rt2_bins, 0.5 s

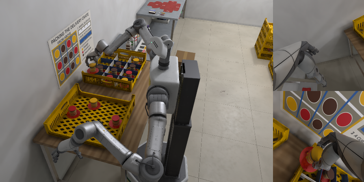R 649 -436 961, 0 1 -100, 99 -14 -1, 50, tips 13 15 134, 26 81 135, 7 81 135, -11 47 60. L 506 522 1030, 0 0 -100, -99 -17 0, 104, tips 9 10 133, 25 -112 135, 6 -113 135, -11 -113 131. Base. Camera 106 1168 2032, 7 -77 -63, -99 -11 2

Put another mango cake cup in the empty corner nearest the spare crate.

0 133 83 81 127 128 109 167 128 128 128 128 128 128 128 128 128 128 128 128 128 128 128 128 128 128 0 128 128 128 128 128 128 128 128 128 128 128 128 128 128 128
